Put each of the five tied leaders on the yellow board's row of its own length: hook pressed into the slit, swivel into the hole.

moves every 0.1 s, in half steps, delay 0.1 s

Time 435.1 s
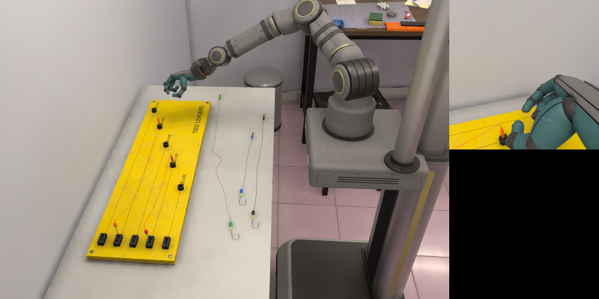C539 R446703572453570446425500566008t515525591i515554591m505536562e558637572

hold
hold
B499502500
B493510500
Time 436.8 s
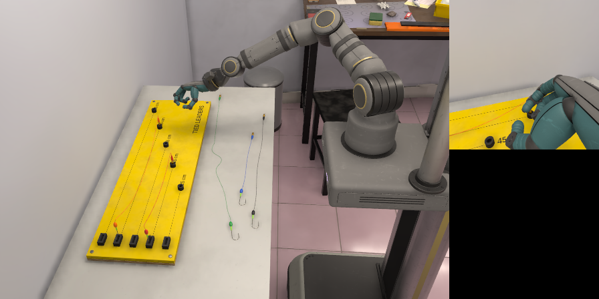C539 R456703553452569446425500566008t515525591i515554591m505537562e570639554

R516496460500492500500
R531494424500484500500
R545492396501478499500
R554490372501472499500
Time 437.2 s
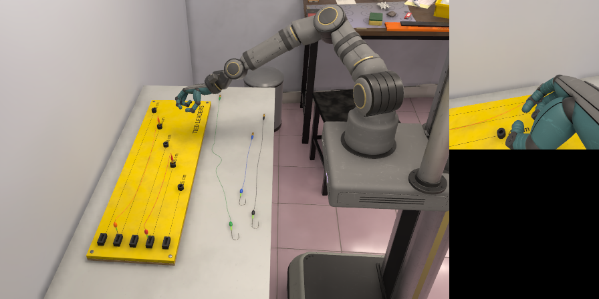C539 R460702545455569443421499561008t515525591i515554591m505537562e571637554

R561488359501470499500
R562490352501468499500
R562494352501466499500
R561508353501466499500
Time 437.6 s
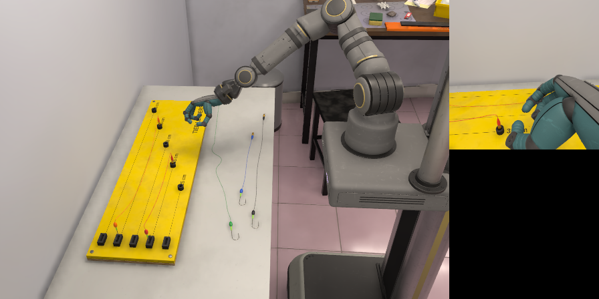C539 R470701521466570437412499547008t515525591i515554591m505537562e575629552

R561522356501464499500
R561540359501464499500
R559552360501462499500
R558560362501462499500
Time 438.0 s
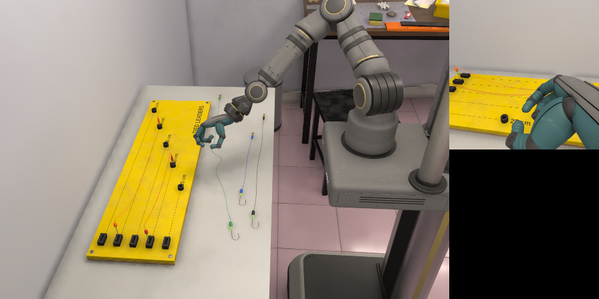C539 R481705497480571433404499528008t515525591i515554591m505537562e573626549

R558566364501462499500
R557568369501464499500
R553572379501468499500
R540576400501474499500
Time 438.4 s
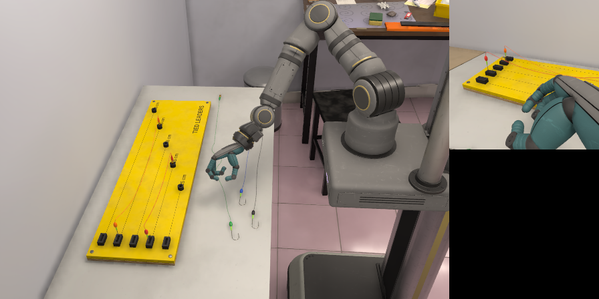C539 R491716474495572431400500507008t515525591i515554591m505537562e563630547

R530580426501482499500
R518570456500490500500
R508554477
R503532491
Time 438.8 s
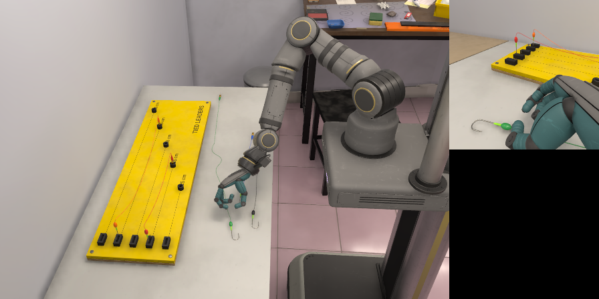C539 R496729461502572431400500497008t515525591i515554591m505537562e551639543

hold
hold
hold
hold
R494506489500496500500
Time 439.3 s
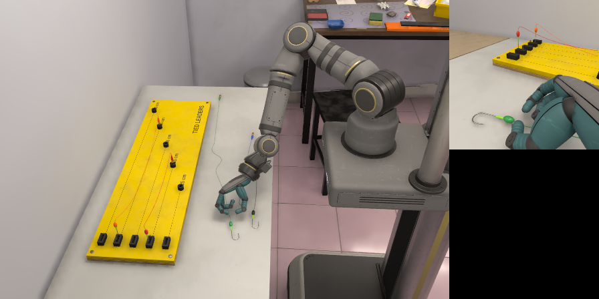C539 R496732461502572431400500496008t515525591i515554591m505537562e549643542

R491514478501494499500
R490524471501494499500
R491528472500496500500
R494524480
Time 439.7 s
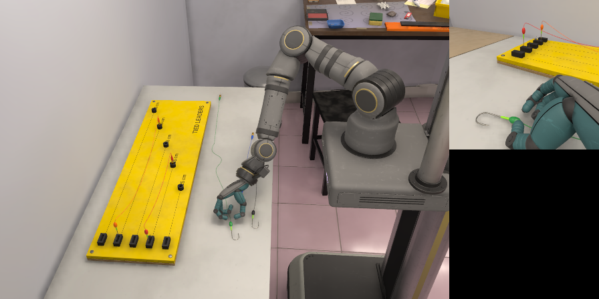C539 R495735457505572431400500494008t515525591i515554591m505537562e546645540

R497518489500498500500
hold
R500504500
Rt499500500
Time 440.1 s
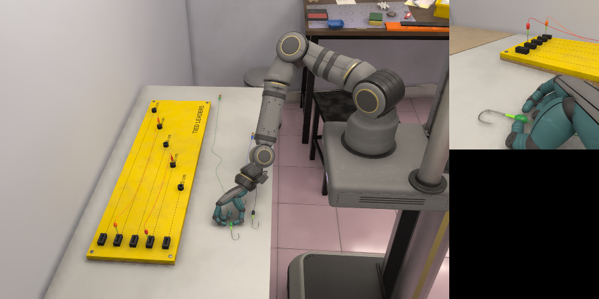C539 R495737455505572431400500492008t515525590i515553591m505537562e544648539

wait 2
Rt499505500i500496501
hold
Ri500496500
Ri501495500
Rt500502500i501495500
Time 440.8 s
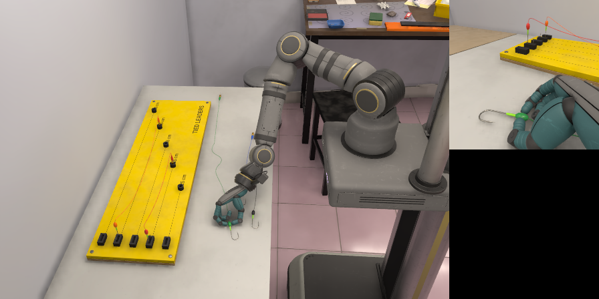C539 R495737455505572431400500492002t515529590i515551592m505537562e544648538

Rt499500500i500499500
Rt500500499i500498499
Rt500504497i500495497m500500497
Rt500506496i501493495
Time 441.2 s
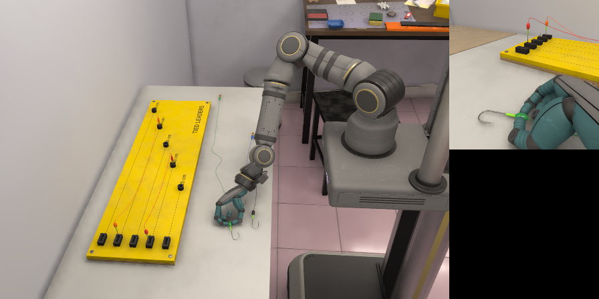C539 R495737455505572431400500492001t515529590i516548592m505537562e544648538

Ri501494496
Rt500507497i501493497m500500497
R501496501
R500490500m500500497
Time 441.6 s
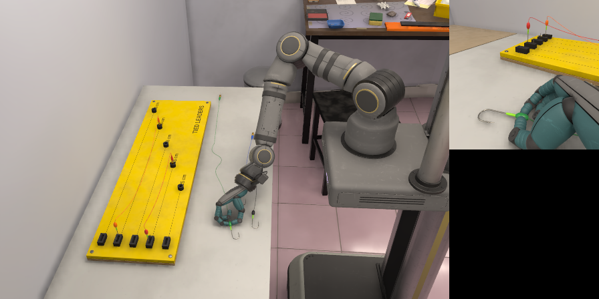C539 R495737455505572431400500492000t515530589i516547590m505537558e544648538

R500482500t501507497m500500497
R500474500t501505498i501496498
R499464501t500502499i500498499m500500498
R497460500501498504500m500501498
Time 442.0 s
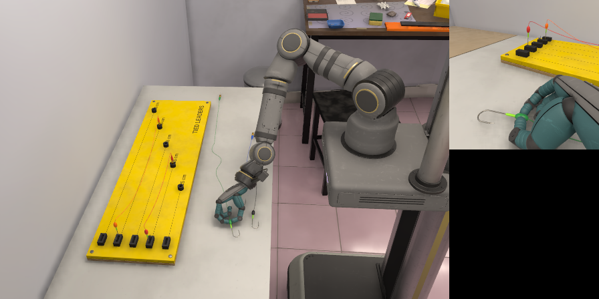C539 R495734455505572431400500492000t515530590i516547591m505537555e544646538

R497462497503496511500m500501499
R494458494509490525500t501503499i501497499
R489446492516484541500
R484432488522478552500
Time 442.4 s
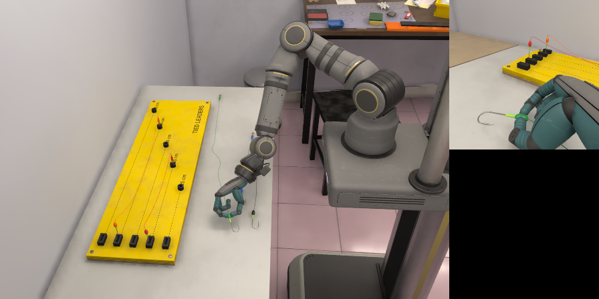C539 R494728455501575434401492489000t515530590i516547591m505538553e546640538

R484424485525476560500
R481420485527474565500
R483420483528474566500t500504499i500496498
R481420485531474563500
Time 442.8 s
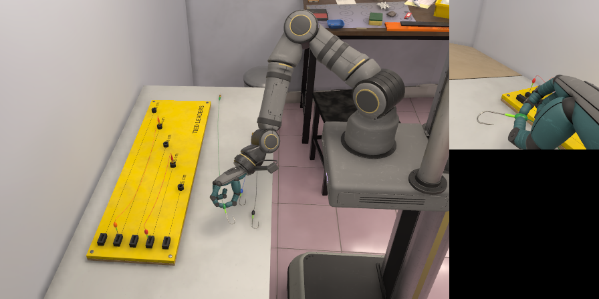C539 R490715453482581445412461472000t515530590i516547592m505538554e547631533

R480420483538474559500
R480420483546476553500
R478422482553478546500
R480422483559480543500
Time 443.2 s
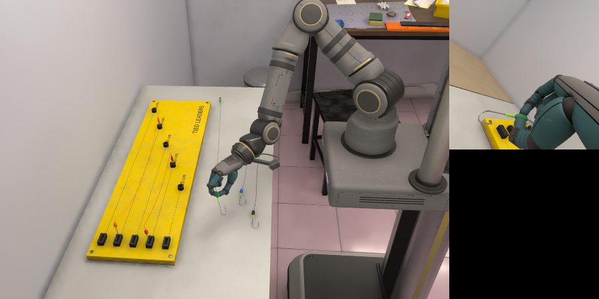C539 R486702450461583460435444448000t515530590i516547591m505538554e550619526

R483422483562482540500
R486422483562482540500
R490426485560482538500
R490436487552486533500
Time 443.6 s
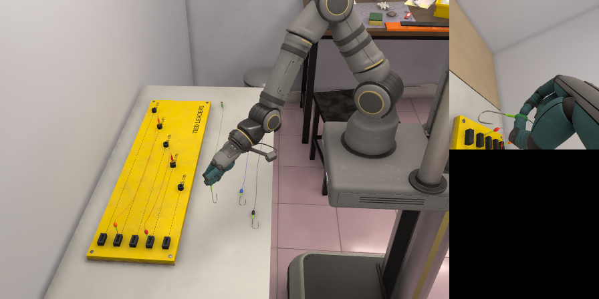C539 R483689448444582484455454423000t515530590i516547591m505538554e559605511

R491452492540490525500
R494468494527494515500
R497484500514496508500
hold
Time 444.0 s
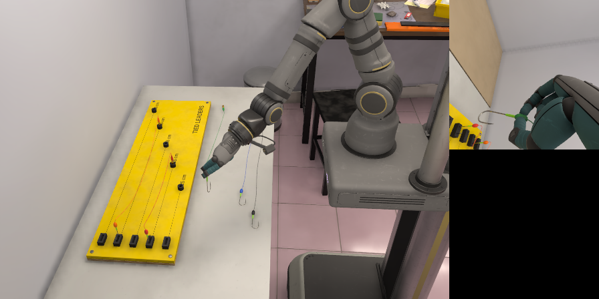C539 R481681447434575499465468412000t515530590i516547591m505538554e568599502

hold
hold
hold
hold
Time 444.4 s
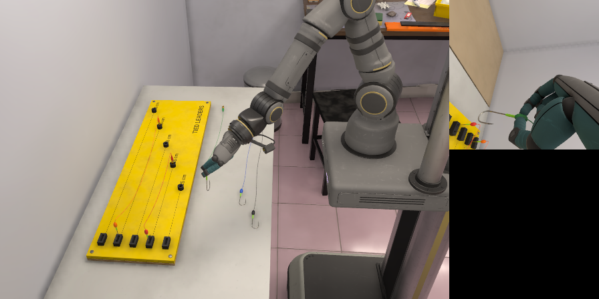C539 R481680447433574499466469411000t515530590i516547591m505538554e568598502

B504500500
B515500500
R496500501 B530500500
B543500500
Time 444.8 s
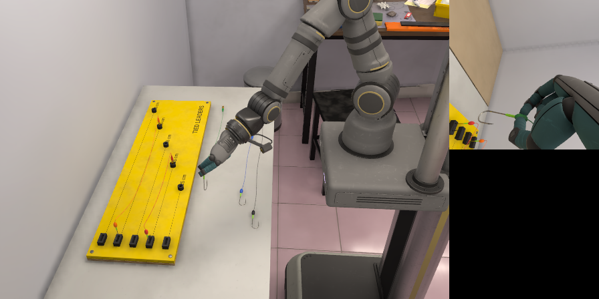C539 R478680447433574499466468411000t515530590i516547591m505538554e566598502

B553500500
B558500500
B558500500
B553499500
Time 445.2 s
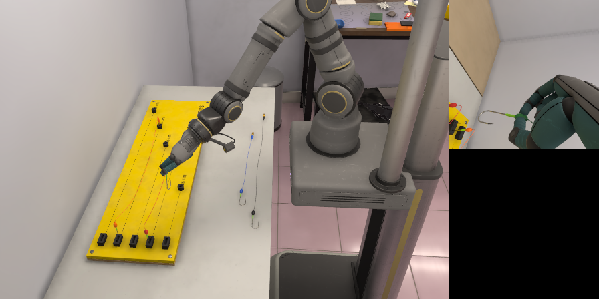C539 R454680450433574499466469411000t515530590i516547591m505538554e544598504

B545499500
B534500500
B520500499
hold
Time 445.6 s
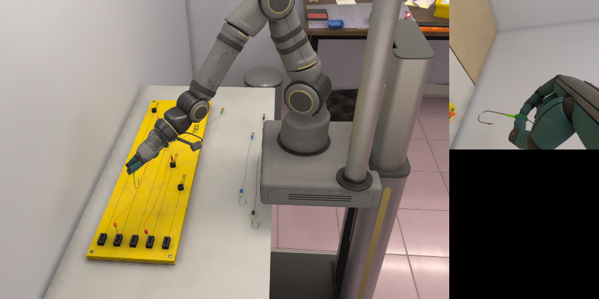C539 R436681452433575499466469411000t515530590i516547591m505538554e525598506

hold
hold
hold
hold
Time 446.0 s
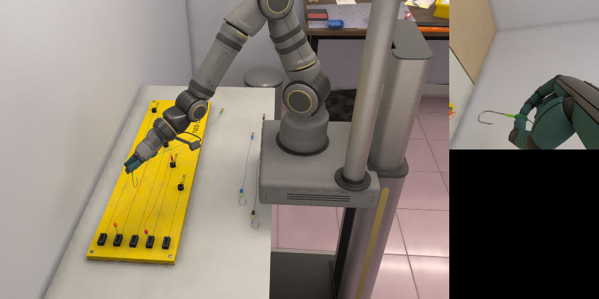C539 R436680452433574499466469411000t515530590i516547591m505538554e523598506

hold
hold
hold
R484508502504496501500
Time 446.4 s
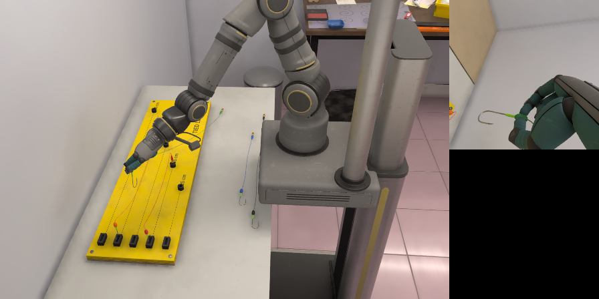C539 R436680452433574499466469411000t515530590i516547591m505538554e523598506

R466520501510492504500
R436540500520486508500
R412558499529480511500
R399574489534476513500t501504498
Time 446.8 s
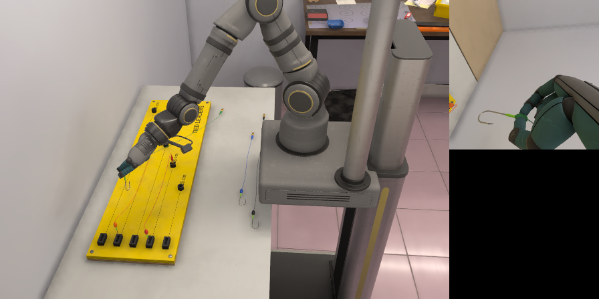C539 R429684452431572501472474408000t515530590i516547591m505538554e517601508

R401584476536476512500t502505498i501496498
R418590455531480511500t500506497i501494497
R438592440524484509500t500507497i501493497m500500499
R461586440516488507500i501492496
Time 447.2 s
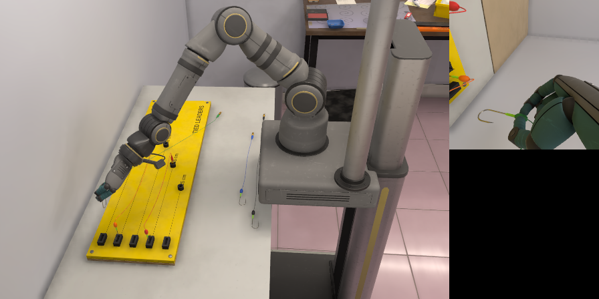C539 R413698447426567505485491401000t515530590i516547591m505538554e500614506

R475576451510492504500t501509496
R487558471i502491495
R494540486
R500522497t501508496i502492496
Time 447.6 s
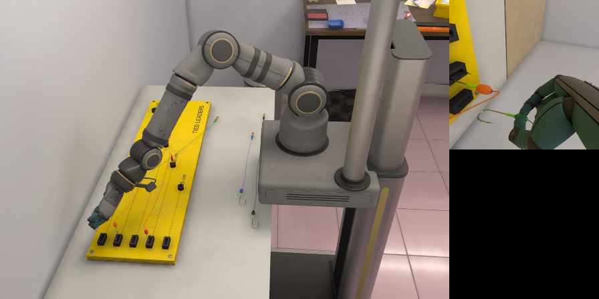C539 R408711439425565506490497401000t515530591i516546592m505538553e491625497

Rt500505497i500495497
Rt500504498i499495498
Rm500500501
hold
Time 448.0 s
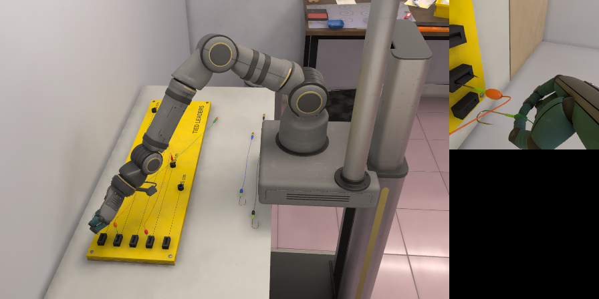C539 R409713439424565506490497401000t515530591i516546592m505538553e490627496

Rt500505498
hold
hold
R500496503
